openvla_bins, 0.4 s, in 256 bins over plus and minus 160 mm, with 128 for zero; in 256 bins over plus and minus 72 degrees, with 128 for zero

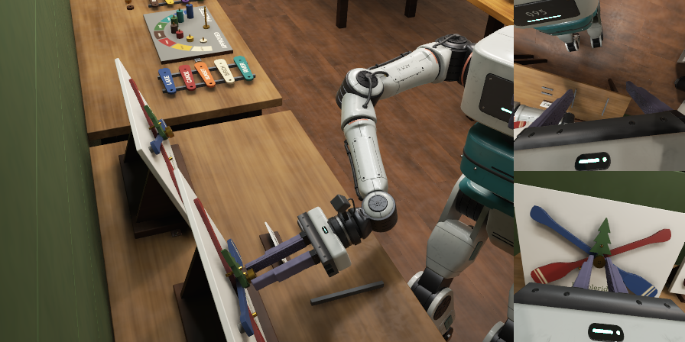R -1 194 1081, -89 46 0, -30 -58 76, 29. L 498 -58 973, 2 79 61, 68 44 -59, 128. Base. Camera 997, -3 -79 -61

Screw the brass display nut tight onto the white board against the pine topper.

128 128 128 53 165 128 0 128 128 128 128 128 128 255 128 128 128
